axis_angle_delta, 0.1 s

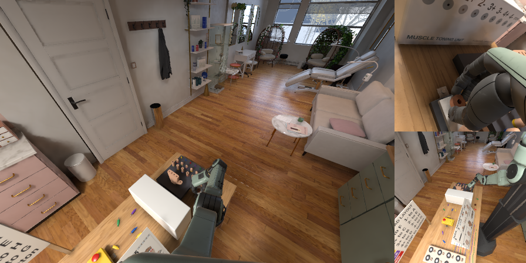R 59 -563 895, 0 -1 -100, 99 14 0, 19, tips 19 36 149, 30 74 150, 8 74 150, -14 52 67. Base. Head -86 40. Camera 36 -84 1817, 5 -76 -64, -100 -7 0

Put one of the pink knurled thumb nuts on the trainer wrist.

position: 0.0 -0.1 0.0; rotation: 0.01 0.00 -1.00 4.0; gripper: 0.4; thumb: 0.2 1.5 -0.4; index: -0.1 -0.8 -0.2; middle: -0.1 -0.7 -0.3; ring: 0.0 0.0 0.0
base: 0.0 0.0 0.0
head: 0.1 0.0
